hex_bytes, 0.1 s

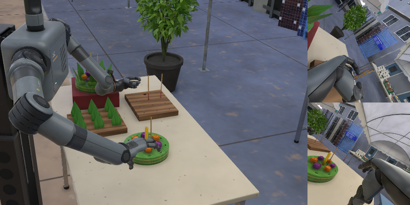R -20 866 1194, 31 87 39, 69 -49 54, 96, tips 17 -13 122, 29 106 123, 6 107 125, -18 107 121. L -46 881 1908, 100 -2 -7, -8 -23 -97, 8, tips 17 -29 108, 25 -64 109, 6 -44 75, -13 -40 67. Base. Camera 1038, 1 47 88, 100 -3 0

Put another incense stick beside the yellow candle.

8008008008008008000008008008008008008008008008008008008007E476E80B800800800E9F800800800800800800800800800800800800800800800
